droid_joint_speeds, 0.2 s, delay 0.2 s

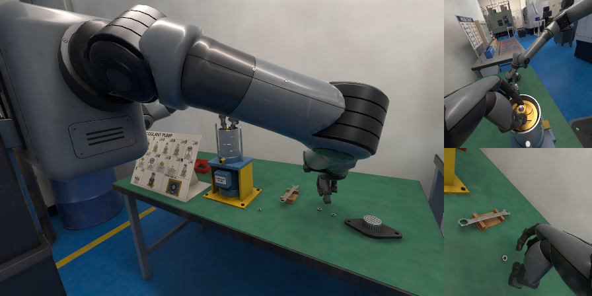R joints 37 62 -61 79 70 -28 6, 635 -350 54, -1 0 -100, 93 37 -1, 13, tips 17 24 108, 26 64 109, 6 44 75, -13 40 66. L joints 55 20 -22 75 83 -98 -23, 581 12 302, -40 -8 -91, -20 98 0, 6, tips 18 -30 123, 25 -59 125, 6 -45 64, -14 -43 56. Torso joints 681. Base. Camera -94 -499 456, 74 61 -27, 62 -78 -8

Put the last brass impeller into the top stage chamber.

[0.00, -0.04, -0.01, -0.06, 0.01, 0.02, -0.03, 0.91, 0.000, 0.006, 0.000, 0.000, 0.000, 0.000, 0.000, 0.000, 0.000, 0.000, 0.000, 0.000, 0.00, 0.00, 0.00, -0.01, 0.00, 0.00, 0.00, 1.00, 0.000, 0.000, 0.000, 0.000, 0.000, 0.000, 0.000, 0.000, 0.000, 0.000, 0.000, 0.000, 0.000, 0.000, 0.000, 0.00]
